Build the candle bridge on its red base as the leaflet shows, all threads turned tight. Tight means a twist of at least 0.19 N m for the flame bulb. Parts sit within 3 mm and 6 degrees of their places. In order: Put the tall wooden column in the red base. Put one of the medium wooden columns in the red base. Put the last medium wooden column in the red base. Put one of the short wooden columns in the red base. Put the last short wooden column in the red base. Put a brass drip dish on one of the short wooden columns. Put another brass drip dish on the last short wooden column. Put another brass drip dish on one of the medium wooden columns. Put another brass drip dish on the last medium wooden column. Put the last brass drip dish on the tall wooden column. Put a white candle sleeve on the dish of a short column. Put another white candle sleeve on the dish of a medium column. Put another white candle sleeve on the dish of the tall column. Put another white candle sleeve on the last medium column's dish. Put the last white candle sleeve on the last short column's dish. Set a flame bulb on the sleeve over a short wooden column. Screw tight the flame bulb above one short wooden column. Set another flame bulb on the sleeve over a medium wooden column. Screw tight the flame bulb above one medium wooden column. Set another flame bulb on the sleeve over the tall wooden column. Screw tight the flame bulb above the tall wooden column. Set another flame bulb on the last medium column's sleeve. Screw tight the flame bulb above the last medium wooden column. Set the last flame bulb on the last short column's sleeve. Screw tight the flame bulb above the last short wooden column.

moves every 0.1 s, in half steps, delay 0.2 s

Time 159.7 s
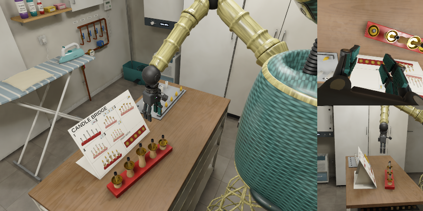C536 R493675476500600499429500430062e571549536

R500524606e545528544
R496526606e539530539
R492526606e533532535
R488528605e526534530
R482532603e518538525
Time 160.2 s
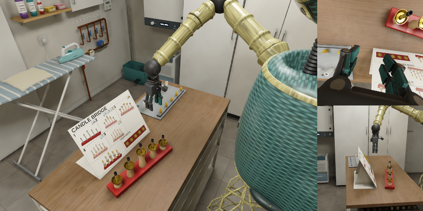C536 R493682506500600499429500430062e583557548

R476532600e510538521
R474536600e503542518
R470536598e497544516
R464540596e487548511
R461542591e479548506
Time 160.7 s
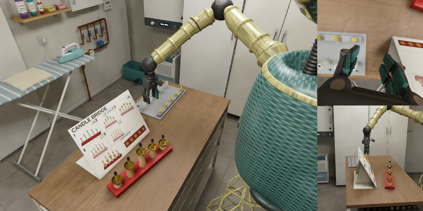C536 R487691533500600499429500430062e586569554

R457546583e472554504
R456548571e468554500
R466544548e470542496
R478534524e478530496
R489516509
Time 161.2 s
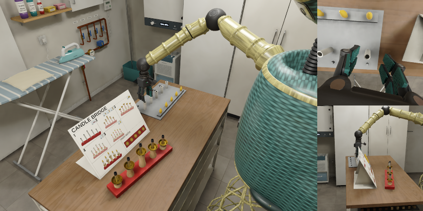C536 R477704555500600499429500430062e579582555

hold
hold
hold
R502516498500500500472
R502532498
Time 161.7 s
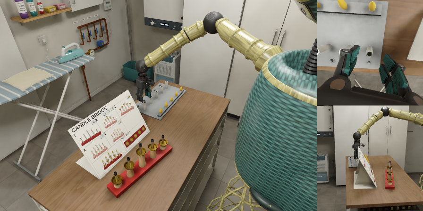C536 R476706556500600500429500430062e578584555

R502548500
R500552500e488532499
R502548498e488530499
R500532498e494520500
R500514498
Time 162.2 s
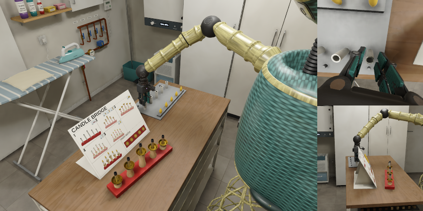C536 R477718556500600500429500430034e575591555

R500504498
hold
hold
R500498498500500500466
hold
hold
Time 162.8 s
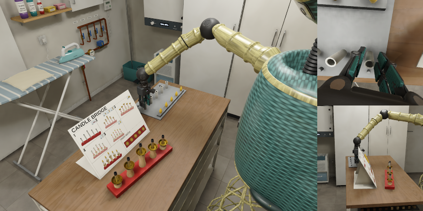C536 R477720556500600500429500430033e574592555

hold
R500500500
hold
R500488500
R500470498
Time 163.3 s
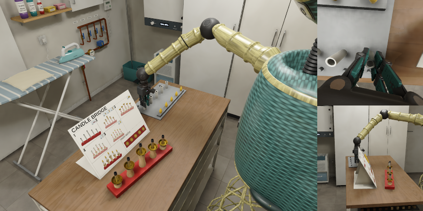C536 R477720556500600500429500430017e574592555

R503444492
R511422483e526450504
R521414466e534442505
R532420444e536438503
R538430427500500498500e532438498
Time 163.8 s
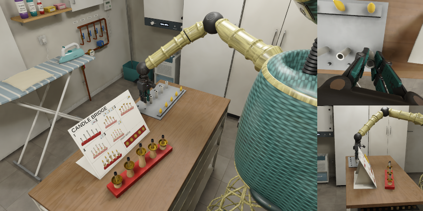C536 R479704552499600500429500430017e580581555

R537442417e525442494
R533450408e517450491
R531456406e511454489
R528462404e501458484
R524466400e494460479
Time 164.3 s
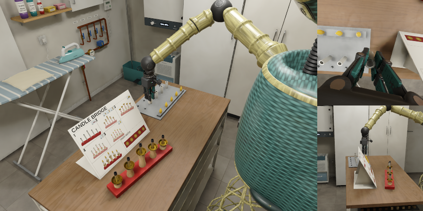C536 R488689530500600501429500430017e586566554

R518468395e484462475
R512470395e476464472
R508472392e468466467
R504474392e465470465
R500478392e459472461
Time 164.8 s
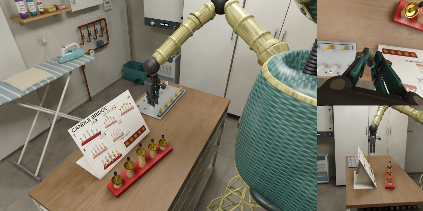C536 R492680502500600501429501430017e581555546

R494480393e453474456
R488480391e448476452
R486482393e446480450
R482484392e444484446
R478488394e442488443
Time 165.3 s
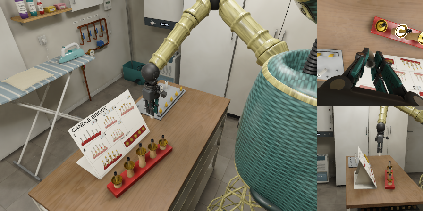C536 R490674474501600501429501430017e568548534

R472490396e441490439
R466490397e439494435
R462492399e439500433
R460494399e439504433
R456498400498500502500e441508431
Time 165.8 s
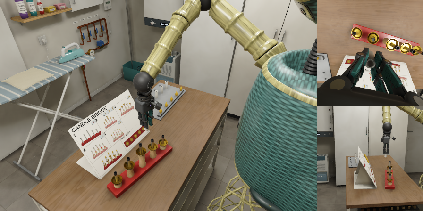C536 R482672446501600501429501430017e550546516

R449502406e441514429
R445506407e441522429
R441508409e443526427
R437514413500500502500e444532425
R434520419e445540428
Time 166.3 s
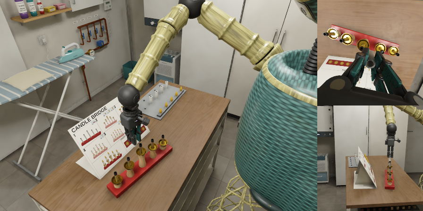C536 R468672420501600500429501430017e534551497

R433530427e449546430
R437542439e453552436
R449546456e462548449
R470544478e476538472
R487530493e489524491
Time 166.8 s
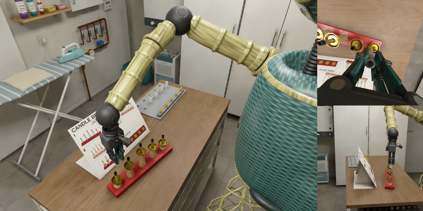C536 R451681402501600500429501430017e520563479

R496512502
hold
hold
hold
hold
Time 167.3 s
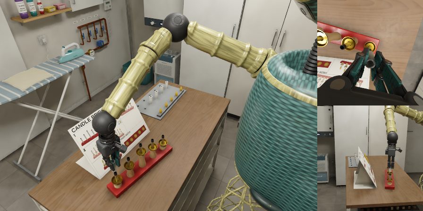C536 R449685401500600500429500430017e519566477

R502500502
R502500502
R502500502
hold
hold
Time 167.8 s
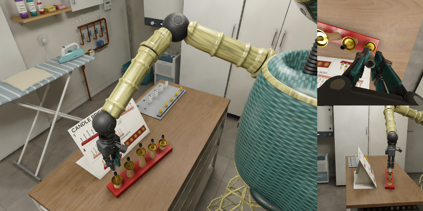C536 R449685402500600500429500430017e519566478

hold
R500512500498500500500
R500526500496500500500
R500528500
R500522500498500500500
R500522500
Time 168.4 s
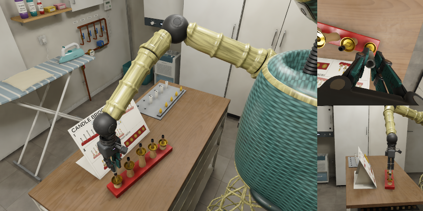C536 R449690402501600498429499430017e518569478

R502532500e492524499
R500548500e488534497
R500560500e487536491
R500552500e489532491
R502536498
